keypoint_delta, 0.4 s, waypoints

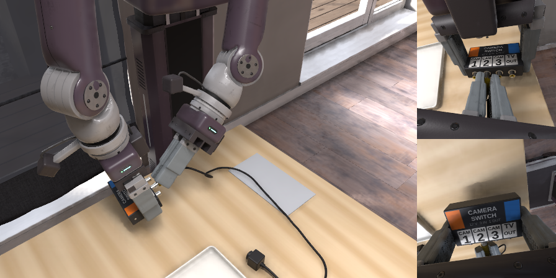R -118 481 449, 21 97 14, -53 0 85, 90. L -77 464 466, -57 63 -53, -42 34 84, 10. Camera 540, 0 64 77, 100 1 0

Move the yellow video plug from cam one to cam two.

R501499501497501510507500493 L497502478487497518483515534
